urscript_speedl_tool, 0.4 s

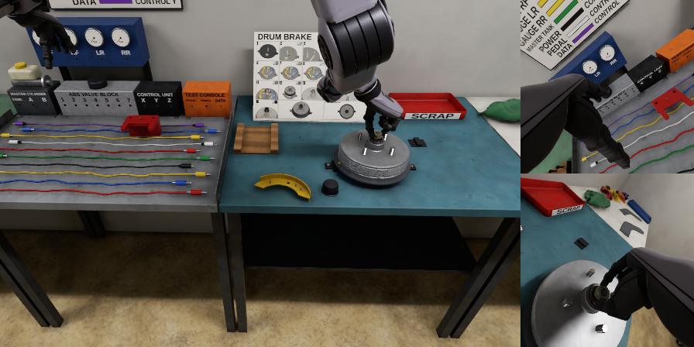R 319 513 813, 0 100 0, 100 0 9, 8, tips 14 30 124, 22 63 125, 5 44 66, -12 41 58, -27 38 54. L -544 334 927, 0 100 0, -1 0 -100, 96, tips 15 12 123, 26 -105 124, 5 -106 125, -16 -106 122, -40 -102 103. Base. Camera 635, -1 63 78, 100 1 0

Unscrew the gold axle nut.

speedl(in_tool([0.001, 0.001, -0.002, -0.01, -0.01, -1.23]), a=5) # right
rq_move(255) # right
set_thumb([0.003, 0.002, 0.002]) # right
set_index([0.000, 0.000, 0.000]) # right
set_middle([0.000, 0.000, -0.006]) # right
set_ring([0.000, 0.002, -0.002]) # right
set_little([0.000, 0.004, -0.008]) # right
speedl(in_tool([0.000, 0.000, 0.000, 0.00, 0.00, 0.00]), a=5) # left
rq_move(0) # left
set_thumb([0.000, 0.000, 0.000]) # left
set_index([0.000, 0.000, 0.000]) # left
set_middle([0.000, 0.000, 0.000]) # left
set_ring([0.000, 0.000, 0.000]) # left
set_little([0.000, 0.000, 0.000]) # left
set_base([0.000, 0.000, 0.000])
